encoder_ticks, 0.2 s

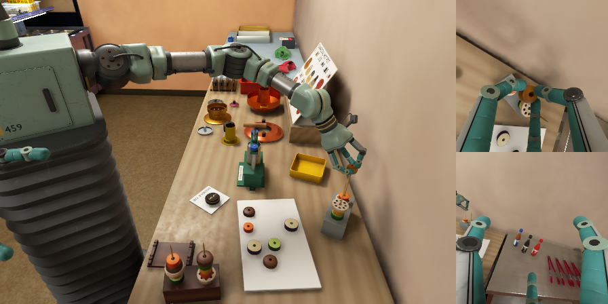R joints 46 20 -23 136 70 -83 140, 500 -5 506, 63 77 -7, 76 -63 -14, 142, tips 0 -82 147, 71 41 147, -71 41 147. L joints 39 86 -56 66 88 -43 -149, 442 796 210, 49 38 -78, 69 38 62, 21, tips 0 13 142, 22 -6 145, -19 -4 145. Torso joints 480. Base. Camera 886 129 764, -73 38 -57, 48 88 -2
2575,2274,1787,3591,2846,1104,3640,142,0,-82,147,71,41,147,-71,41,147,2490,3026,1410,2800,3052,1564,350,21,0,13,142,22,-6,145,-19,-4,145,480,0,0,2048

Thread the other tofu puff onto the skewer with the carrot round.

2575,2274,1787,3591,2846,1104,3640,142,0,-82,147,71,41,147,-71,41,147,2485,3021,1406,2794,3050,1575,348,6,0,12,142,5,-3,139,-4,-3,139,480,0,0,2048
